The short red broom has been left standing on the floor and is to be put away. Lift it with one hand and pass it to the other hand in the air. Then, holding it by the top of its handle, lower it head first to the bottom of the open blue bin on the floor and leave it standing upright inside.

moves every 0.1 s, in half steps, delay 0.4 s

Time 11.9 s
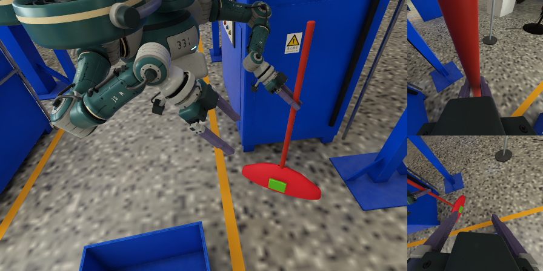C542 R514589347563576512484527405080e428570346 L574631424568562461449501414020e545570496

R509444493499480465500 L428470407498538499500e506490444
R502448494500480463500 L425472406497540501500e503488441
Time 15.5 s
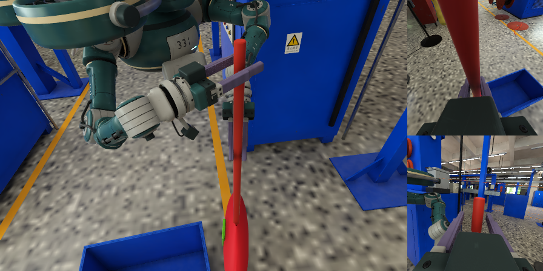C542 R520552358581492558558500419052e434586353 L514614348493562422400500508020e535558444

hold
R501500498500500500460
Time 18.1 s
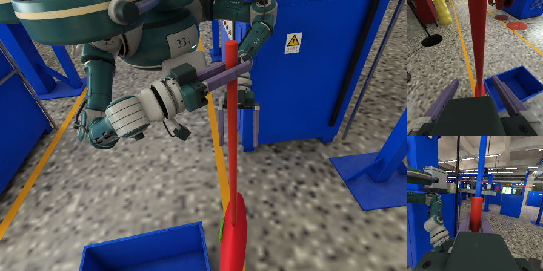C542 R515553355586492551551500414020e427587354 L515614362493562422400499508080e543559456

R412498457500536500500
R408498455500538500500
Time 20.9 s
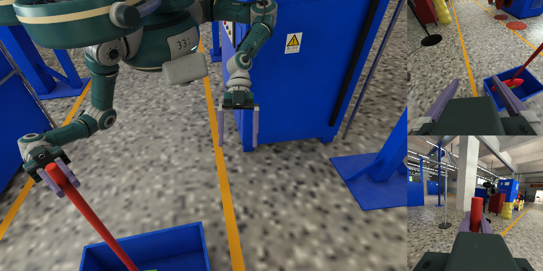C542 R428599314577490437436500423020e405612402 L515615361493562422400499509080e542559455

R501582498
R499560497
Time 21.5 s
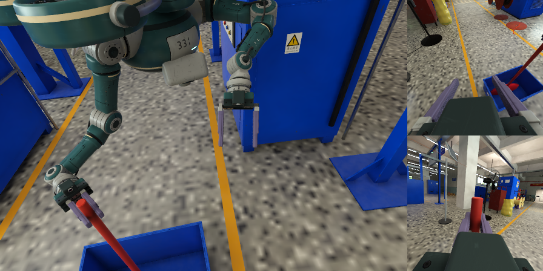C542 R429627314577490437436500423020e409613396 L515615361493562422400499509080e542559455

R499508497
R499508497
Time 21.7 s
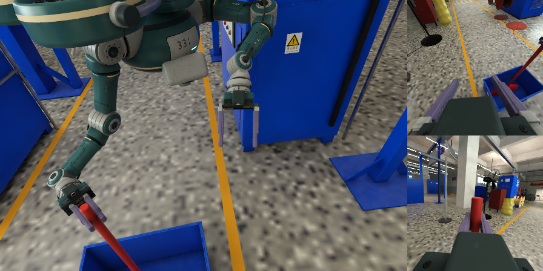C542 R428630314577491437436501423020e409613395 L515615361493562422400499509080e542559455

hold
hold
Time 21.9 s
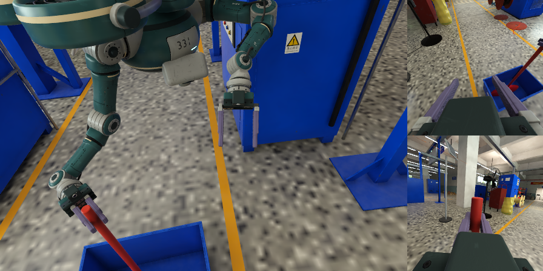C542 R429631314577492437436501423020e409612395 L515615361493562422400499509080e542559455

hold
hold
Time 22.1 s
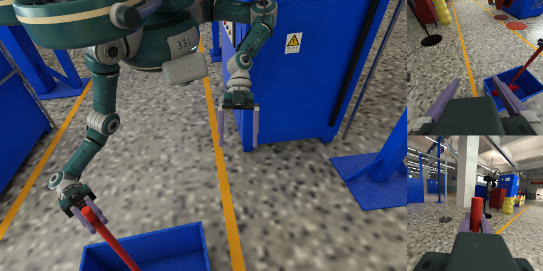C542 R428631313577492437436501423020e409612394 L515615360493562422400499509080e542559455

R499500502500500500500
hold
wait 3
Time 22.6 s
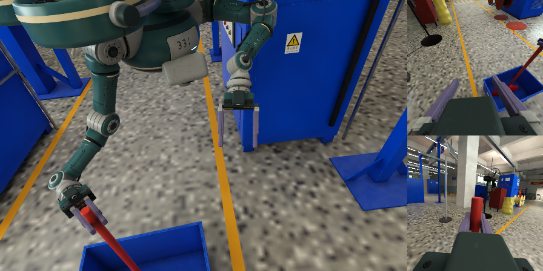C542 R429631313577492437436501423020e409612394 L515615361493562422400499509080e542559455

R500500500500500500520
hold
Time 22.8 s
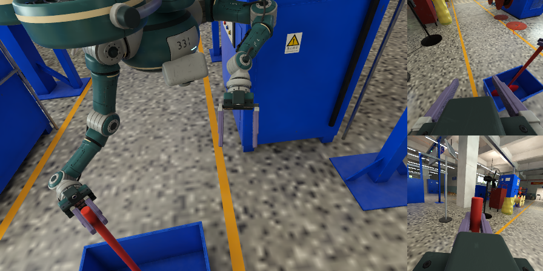C542 R429631314577491437437501423020e409612394 L515615361493562422400499509080e542559455

hold
hold
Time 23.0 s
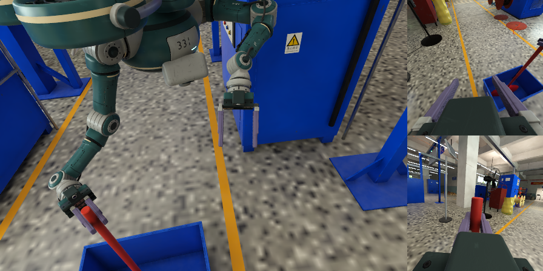C542 R429631313577491437437501423020e409612394 L515615361493562422400499509080e542559455

hold
hold
hold
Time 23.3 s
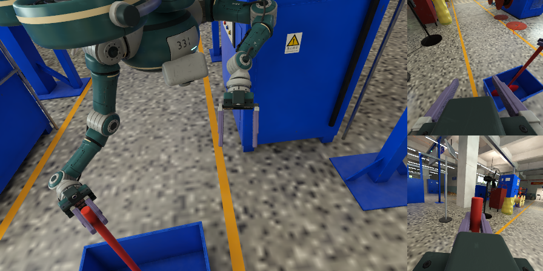C542 R429631313577491437437501423022e409612394 L515615361493562422400499509080e542559455

hold
R497502501500500500540
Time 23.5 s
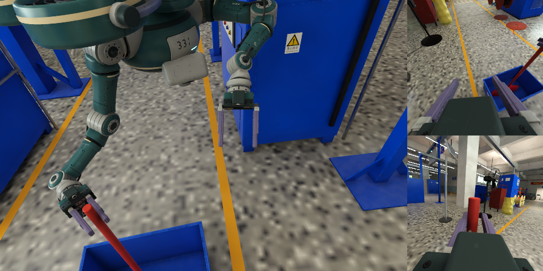C542 R428631313577491437437501423040e409612394 L515615361493562422400499509080e542559455

R492506508
R482508516
R469508528
R453508539
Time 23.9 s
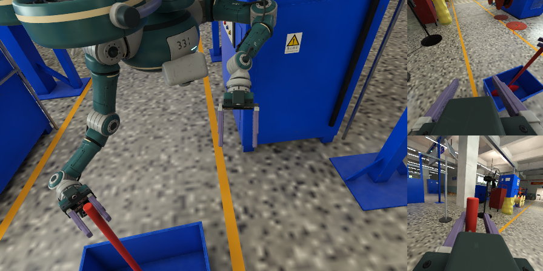C542 R428631313577491437437501423040e408612394 L515615361493562422400499509080e542559455

R438508550
R434506555
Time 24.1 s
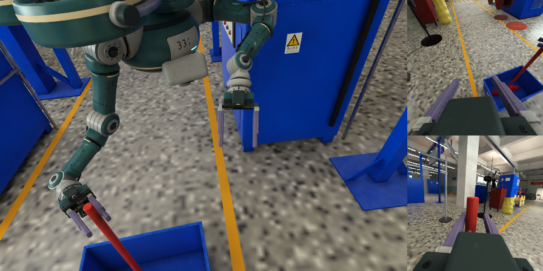C542 R427632314577491437437501423040e408612395 L515615361493562422400499509080e542559455

R437506552
R447506543
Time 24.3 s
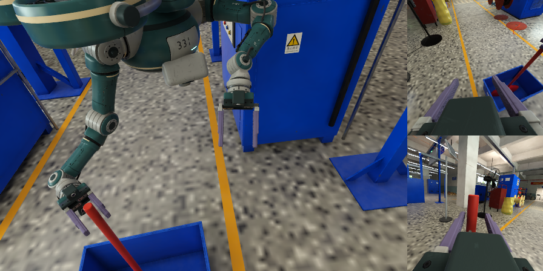C542 R424633318577492437436501423056e405611396 L515615361493562422400499509080e542559455

R464502530500500500500
R480500518
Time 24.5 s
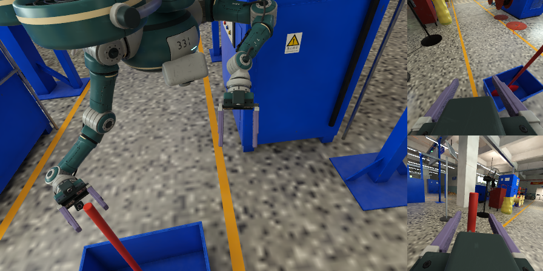C542 R417634323577492437436501423074e402610398 L515615361493562422400499509080e542559455

R492500508
hold
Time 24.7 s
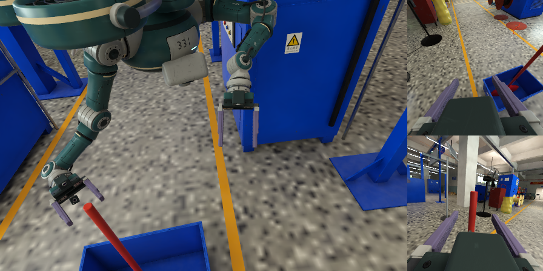C542 R411634328577492437436501423080e398608398 L515615361493562422400499509080e542559455

hold
hold
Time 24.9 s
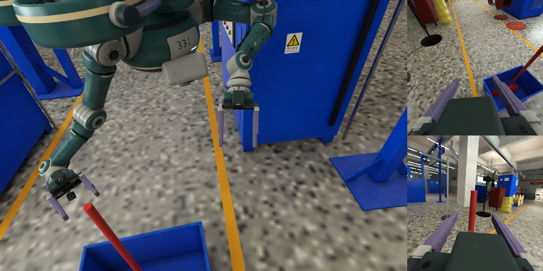C542 R407634331577492436436501423080e396608398 L515615361493562422400499509080e542559455

hold
hold
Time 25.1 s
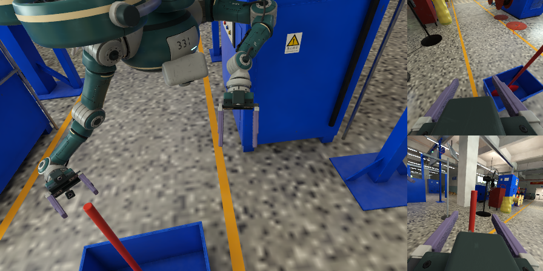C542 R407634332577492437436501423080e396607398 L515615361493562422400499509080e542559455

hold
hold
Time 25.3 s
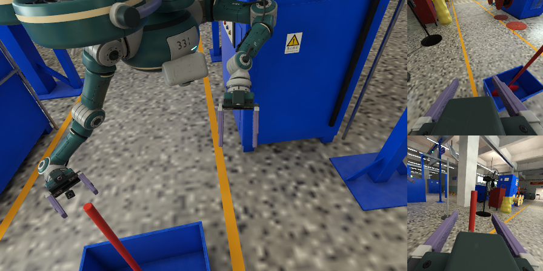C542 R407634332577492437436501423080e396607398 L515615361493562422400499509080e542559455

hold
hold
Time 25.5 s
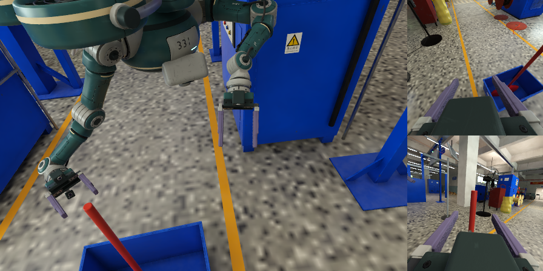C542 R407634332577492437436501423080e396607398 L515615361493562422400499509080e542559455

hold
hold
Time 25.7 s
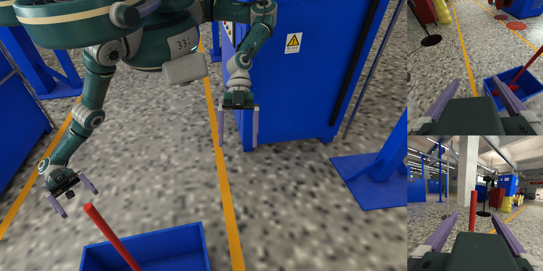C542 R407634332577492437436501423080e396607398 L515615361493562422400499509080e542559455

hold
hold
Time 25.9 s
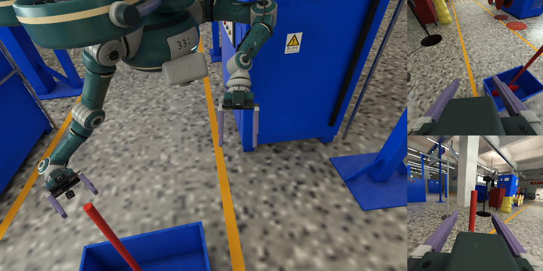C542 R407634332577492437436501423080e396607398 L515615361493562422400499509080e542559455

done
